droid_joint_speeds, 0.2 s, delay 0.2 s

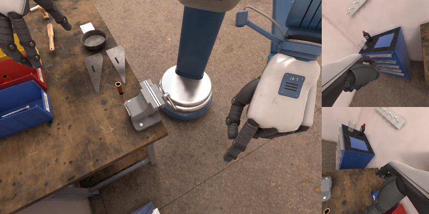R joints 72 61 -47 110 -115 90 -141, 739 -386 1261, 0 0 -100, 100 0 0, 136, tips 21 -15 175, 30 148 177, 6 149 178, -18 150 173, -40 147 146. L joints 52 16 -20 104 21 -112 25, 804 188 1191, 0 0 -100, -100 0 0, 0, tips 48 -114 134, 41 -159 171, 8 -56 93, -14 -53 89, -32 -53 82. Torso joints 466. Camera 1017 34 1581, -46 -13 -88, -29 96 1

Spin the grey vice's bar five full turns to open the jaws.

[0.00, 0.00, 0.00, 0.00, 0.00, 0.00, 0.00, 0.00, 0.000, 0.000, 0.000, 0.000, 0.000, 0.000, 0.000, 0.000, 0.000, 0.000, 0.000, 0.000, 0.000, 0.000, 0.000, -0.34, 0.01, 0.12, 0.34, -0.01, 0.24, 0.12, 1.00, 0.000, 0.003, -0.005, 0.000, 0.000, 0.000, 0.000, 0.000, 0.000, 0.000, 0.000, 0.000, 0.000, 0.000, 0.000, 0.000]
